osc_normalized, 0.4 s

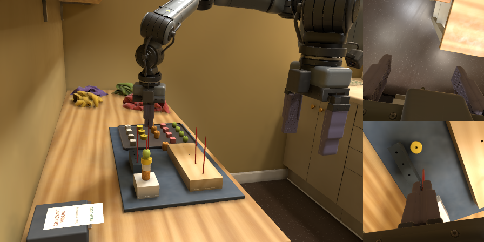R 578 -125 168, 0 -5 -100, -96 27 -1, 2. L 390 372 293, 0 0 -100, 0 -100 0, 94. Base. Camera 746 806 471, -27 -92 -30, -96 27 4

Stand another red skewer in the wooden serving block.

[-0.472, 0.086, -0.040, -0.145, 0.044, 0.001, 1.00, 0.000, 0.000, 0.000, 0.000, 0.000, 0.000, -1.00, 0.000, 0.000, 0.000]
